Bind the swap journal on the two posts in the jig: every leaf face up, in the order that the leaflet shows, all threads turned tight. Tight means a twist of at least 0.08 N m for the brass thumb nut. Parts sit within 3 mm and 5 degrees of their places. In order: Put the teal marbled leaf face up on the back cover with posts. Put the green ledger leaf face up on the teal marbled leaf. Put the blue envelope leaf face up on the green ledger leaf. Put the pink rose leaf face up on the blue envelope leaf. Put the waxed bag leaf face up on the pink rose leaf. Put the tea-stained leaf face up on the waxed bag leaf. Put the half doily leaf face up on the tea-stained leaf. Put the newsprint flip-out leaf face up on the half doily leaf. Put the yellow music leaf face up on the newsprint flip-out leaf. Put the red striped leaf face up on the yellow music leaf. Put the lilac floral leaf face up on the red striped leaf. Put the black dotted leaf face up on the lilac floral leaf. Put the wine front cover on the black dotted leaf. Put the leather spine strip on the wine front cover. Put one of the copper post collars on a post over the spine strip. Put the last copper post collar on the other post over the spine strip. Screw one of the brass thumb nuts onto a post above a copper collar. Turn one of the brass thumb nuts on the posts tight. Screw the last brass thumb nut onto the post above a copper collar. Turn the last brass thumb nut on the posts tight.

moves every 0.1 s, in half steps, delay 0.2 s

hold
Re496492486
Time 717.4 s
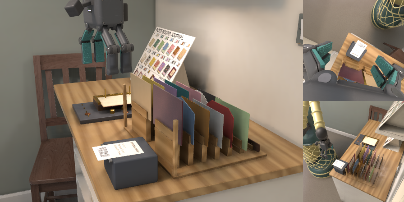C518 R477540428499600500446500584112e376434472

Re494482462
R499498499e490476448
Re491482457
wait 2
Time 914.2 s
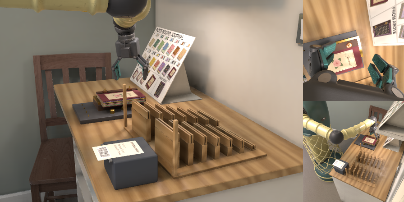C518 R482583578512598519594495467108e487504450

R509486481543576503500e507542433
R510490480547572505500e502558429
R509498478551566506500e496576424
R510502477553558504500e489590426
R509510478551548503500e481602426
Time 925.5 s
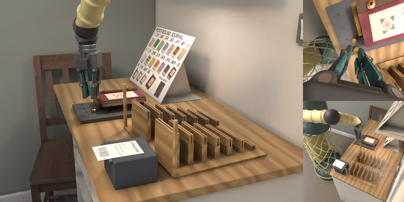C518 R449589547499600499600501492018e481460456

R536496546501408499500
R536496546501408499500
R536496549500408500500
R535498548500406500500
R536498546501406499500
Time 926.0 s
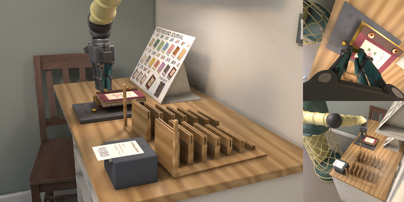C518 R459587560499600498572502569018e482469459

R538498545501408499500
R535496545501410499500
R535496545500412500500
R535496545500410500500
R535498545501412499500
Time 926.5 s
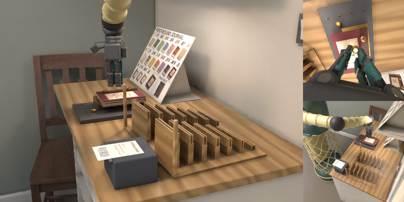C518 R469587573499600499495501600018e482478465

R535498545501410499500e499560513
R533498544501410499500e498564517
R535498542501412499500
R530496538501424499500
R521496530500442500500
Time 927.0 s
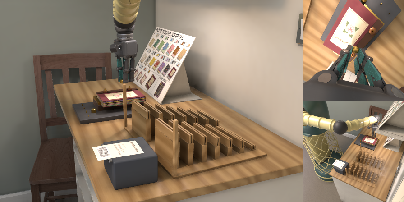C518 R478586585499600500423499563018e481491470

R514498518501464499500
R507500507501484499500
hold
hold
hold
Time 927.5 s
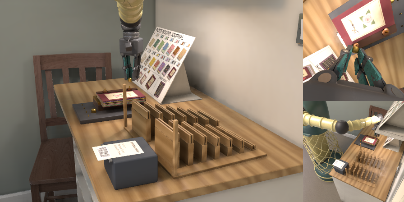C518 R482586589499600500407499538018e479493474

hold
hold
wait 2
R497512500
R496524502
R496526502
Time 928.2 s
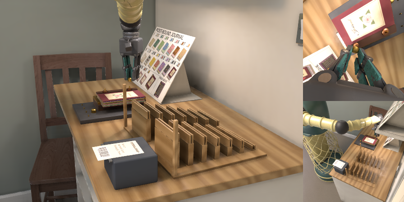C518 R481586589499600500407499538018e479493474

R499518501
R500514500
R499514499
hold
hold
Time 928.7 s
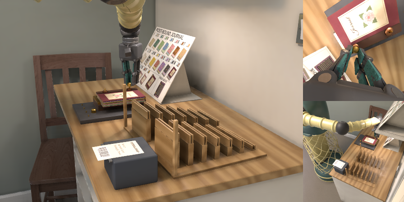C518 R481592589499600500407499538018e479496475

R506504497500544500500
R510502492499586501500
R511502488499602501500
R509502487499604499500
R505502486499606499500
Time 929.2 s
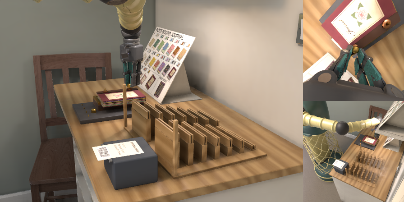C518 R482592588499600500430499571018e479495474

R503502484500606500500
R501502484500604500500
R498502485500602500500
R494502486499600501500
R492502488499600501500
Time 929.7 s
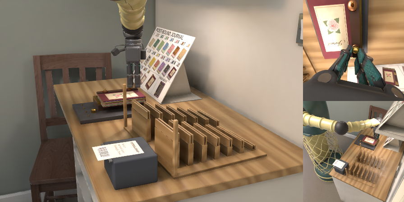C518 R483592584499600500519500598018e480492471

R488502489497600500500
R487502491499600499500
R486502495500602500500e497476503
R484502497500600503500e496476507
R483502501499600501500e493478510
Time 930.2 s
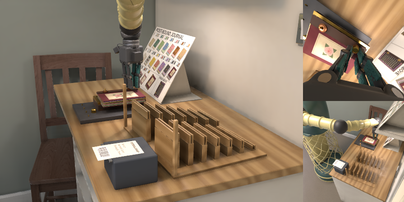C518 R481592581499600499590501544018e481487470

R483502504499600501500
R483502507500602500500
R485502508500600500500
R486502512500600503500
R487502515500602503500
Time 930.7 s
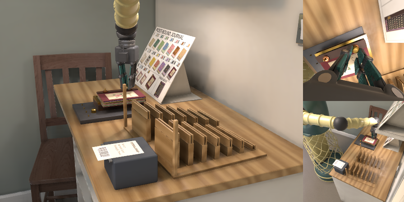C518 R477592581499600499588500453018e479481474

R490502518500604500500
R492502517500602500500
R494502519501606501500e483476528
R498502520501606501500
R501502520500608500500
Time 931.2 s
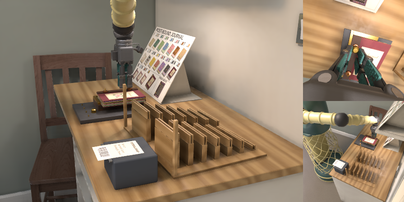C518 R475592584499600499512499401018e475475480

R505502518500608500500
R507502517500610500500
R511502515501612499500
R509502511501596499510
R505502507500556500500
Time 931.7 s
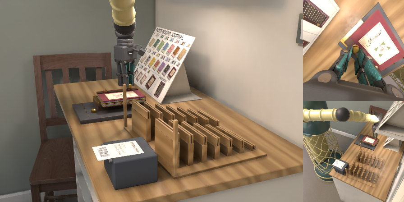C518 R476592589499600499422498437018e470470488

R502502504500522500500
hold
hold
R499498499
hold
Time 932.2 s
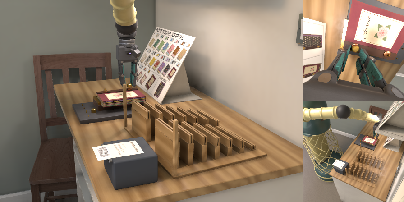C518 R478593590499600499405499470028e468469490

hold
hold
R495500493500454500500
R491498489501406501500
R492498485501390501500e543562447
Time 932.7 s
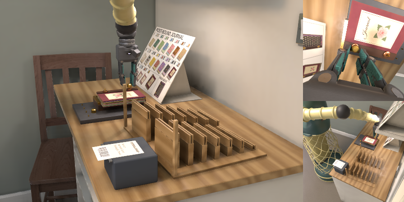C518 R477592589499600499410499457028e469469488

R498498485501390499500e544572443
R502502486501394499500e529554459
R504500490500396500500e514528478
R502500491500396500500
R504498493500398500500
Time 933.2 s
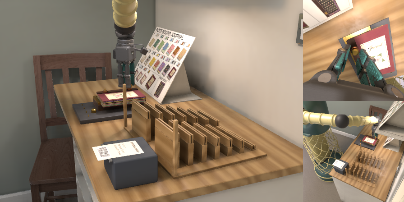C518 R476592586499600500487499401028e477482477

R507500493500398500500
R508500497500398500500
R507502501500398500500
R506500503500398500500
R506498503500396500500
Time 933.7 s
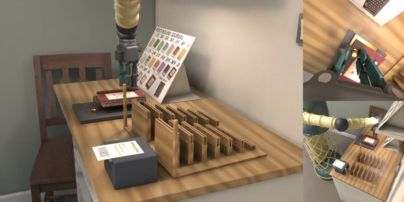C518 R478592585498600499574501432028e479487474

R503500503500398500500
R500502503500398500500
R500500503500396500500
R500500500501398501500
R500500500501398501500
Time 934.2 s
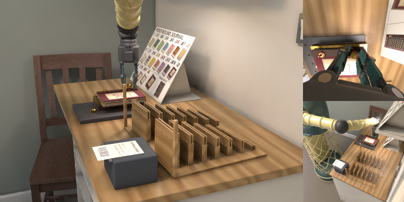C518 R479592585499600499598502522028e479491473

R500500500501398499500
R500500500501396499500
R499500499500396500500
R500500500500396500500
R500500500500398500500
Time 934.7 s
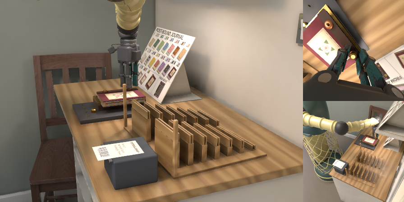C518 R479592585499600499538501593028e480494472

R500500500500398500500
R500498500500398500500
R500498500500396500500
R500500500500396500500
R499502501501398499472
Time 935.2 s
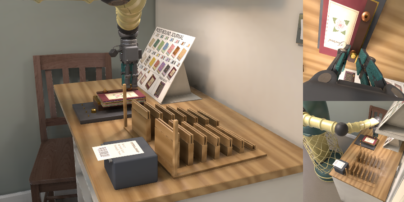C518 R479592585499600499446500584028e480496471

R499500501501426499500
R499500499500464500500
hold
R499498501500498500500
hold
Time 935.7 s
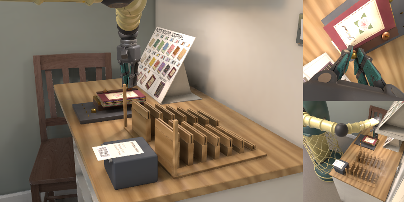C518 R479592585499600500410499544015e481497471

hold
R499498501500542500500
R499498501500586500500
R499498501500602500500
R499498501500602500500
R499498501500604500500
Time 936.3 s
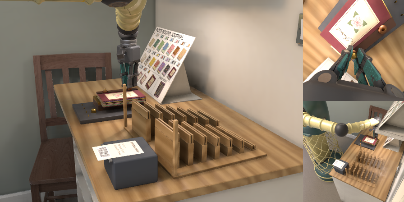C518 R479592585499600499434500575015e480496471

R499498501500604500500
R499498501500604500500
R499498501500604500500
R499498501501604501500
R499498501501604501500
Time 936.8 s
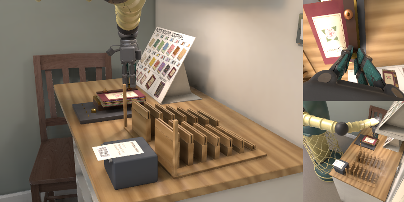C518 R479592585499600499524501597015e480494472

R499498501500602500500
R499498501500604500500
R499498501501604501500
R499498501501604501500
R499498501500604500500
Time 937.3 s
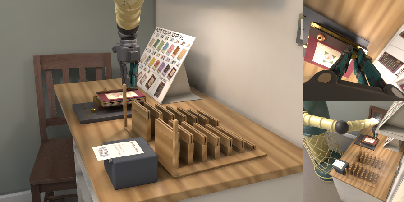C518 R479592585499600499593501536015e480492473

R499498501500604500500
R499498501500604500500
R499498501500604500500
R499498501500604500500
R499498501501604501500
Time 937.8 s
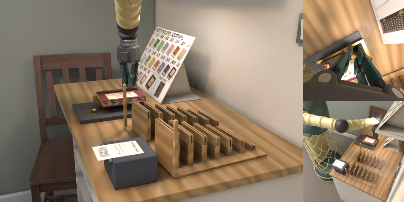C518 R479592585499600499583501444015e479488474

R499498501500602500500
R497498503500602500500
R497498503500602500500
R499498501501602501500
R499498501501602501500
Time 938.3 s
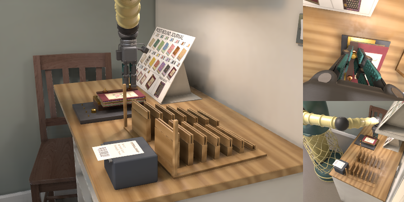C518 R479592585499600499501499400015e478484476

R497498503500604500500
R497498503499606501500e488472516
R497498503501604501500
R497498503501584501513
R497498503500546500500
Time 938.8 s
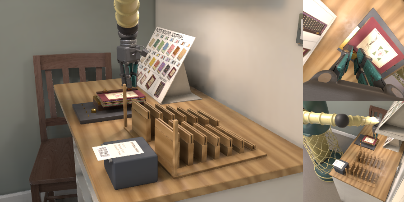C518 R479593585499600499419499442015e475477479

R497498503500516500500
R500500500
hold
hold
hold
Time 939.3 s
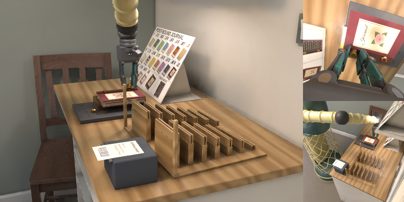C518 R479592586499600500405499469028e475476480

hold
hold
R500500500500456500500
R500500500500412500500
R501500499500396500500
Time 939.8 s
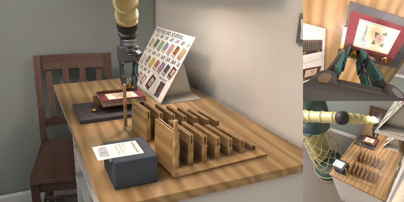C518 R479592585499600500406499465028e475477480

R501500499500396500500
R500500500501396501500
R500500500500396500500
R500500500500398500500
R499500499501398499500
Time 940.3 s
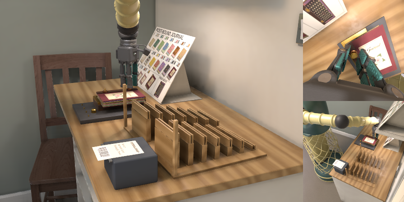C518 R479592585498600500475499403028e478483476

R500498500501398499500
R500500500500398500500
R500500500500398500500
R500500500500396500500
R499500499500398500500
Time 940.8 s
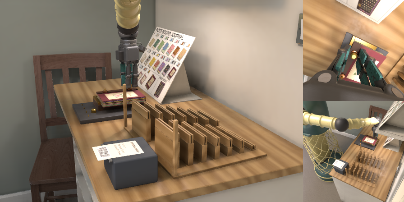C518 R479592585498600499564501423028e479488474

R499500499500398500500
R500500500500398500500
R500500500500396500500
R500500500500396500500
R500500500500398500500
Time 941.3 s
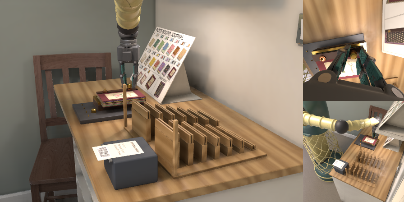C518 R479592585499600499600502509028e480492473

R500500500500398500500
R500500500500396500500
R500500500500396500500
R500500500500398500500
R500500500500398500500
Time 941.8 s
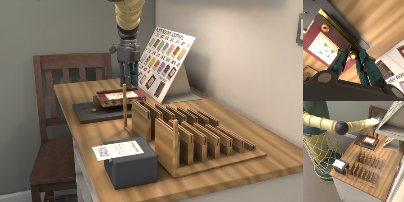C518 R479592585499600499549501587028e480495472

R500500500500398500500
R500498500500398500500
R499498499500398500500
R497500500500398500500
R499502501500396500500
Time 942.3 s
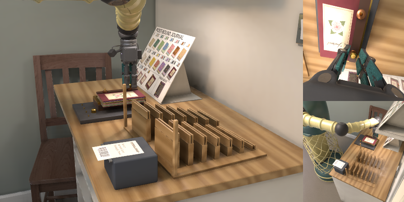C518 R479592585499600499458500591028e480496471

R500500500500418500472
R500500500500456500500
R500500500500486500500
hold
hold
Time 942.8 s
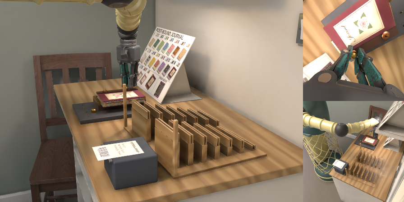C518 R479592585499600499410500544015e480498471

hold
hold
R499500501500542500500
R499500501500584500500
R499500501500602500500
R499500501500604500500
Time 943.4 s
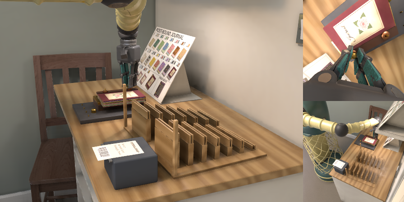C518 R479592585499600499421500561015e480497471

R499500501500604500500
R499500501500602500500
R499500501500604500500
R499500501500604500500
R499500501500604500500
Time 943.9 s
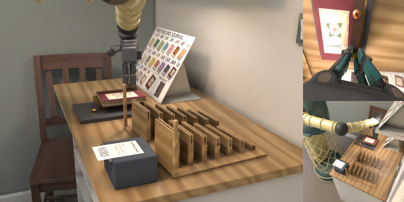C518 R479592585499600499504501600015e480495472

R499500501500602500500
R499500501500604500500
R499500501500604500500
R499500501500602500500
R499500501500604500500
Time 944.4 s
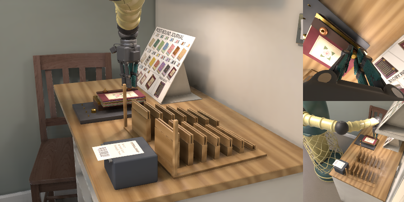C518 R479592585499600499589502545015e480492473

R499500501500602500500
R499500501500604500500
R499500501500604500500
R499500501500602500500
R499500501500602500500
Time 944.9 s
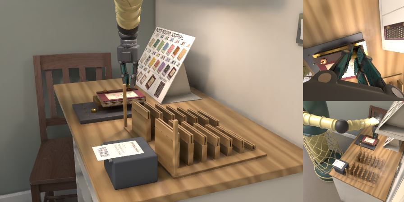C518 R479593585499600499592501461015e479489474

R499500501500604500500
R497500503500604500500
R497500503500602500500
R497500503500604500500
R497500503501604501500
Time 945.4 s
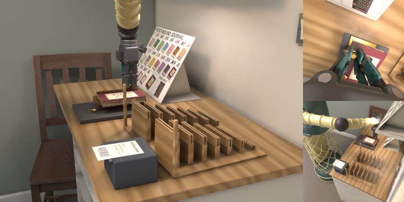C518 R479593585499600499522500402015e478485476

R497500503501604501500
R497500503500602500500
R497500503500602500500
R497500503500602500500
R497500503500586500513
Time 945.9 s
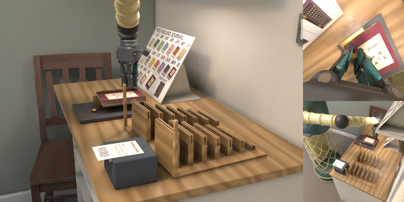C518 R479593585499600500433499426015e476480478

R497500503501548501500
R499500501501518501500
hold
hold
hold
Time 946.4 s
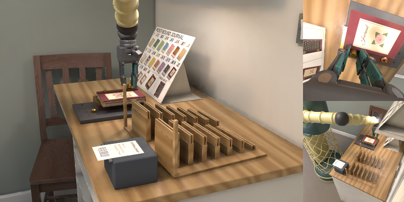C518 R479593586499600500405499469028e475477480

hold
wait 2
R500498500500456500500
R500498500500414500500
R500500500500398500500
R500502500500398500500
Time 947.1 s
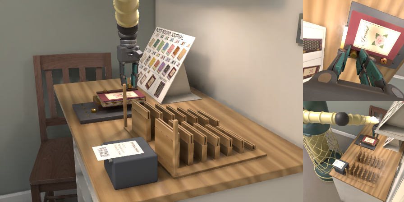C518 R479592585499600500414499449028e476479478

R500500500501398499500
R497500500501398499500
R499500499500396500500
R501500499500398500500
R503500500500398500500
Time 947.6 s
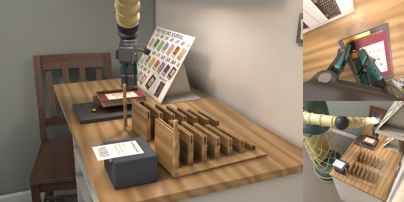C518 R479593585499600500492500400028e478485476

R500500500500398500500
R499500501500396500500
R497500500501396499500
R499500499500396500500
R500500500500398500500
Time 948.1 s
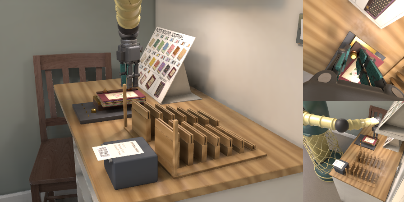C518 R479593586498600499577501437028e479490474

R500500500500398500500
R500500500500398500500
R500500500500396500500
R500500500500398500500
R500500500500398500500
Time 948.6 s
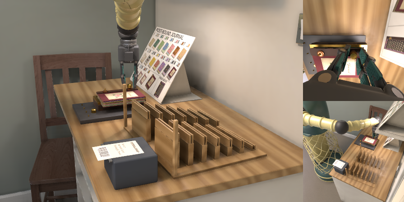C518 R479593585499600499596501527028e480493473

R500500500501396501500
R500500500500396500500
R501500499500398500500
R500500500500398500500
R500500500500398500500
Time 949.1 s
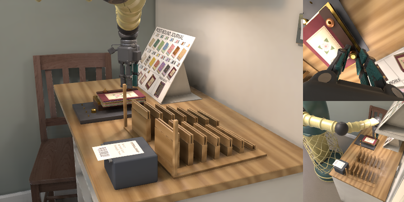C518 R479593585499600499533501594028e480496472

R497498500500398500500
R497500500500396500500
R500500500500396500500
R500500500500396500500
R500500500500416500472
